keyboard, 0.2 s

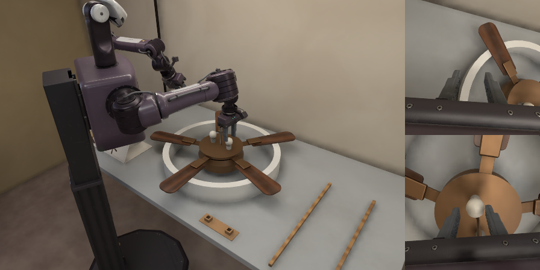R 93 775 1219, 1 100 1, -71 1 -70, 43. L -123 659 1481, 43 84 33, 79 -17 -60, 41. Base. Camera 944, -2 53 85, 100 4 0

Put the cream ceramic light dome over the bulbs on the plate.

R> d8 r28 w12 i3 l3
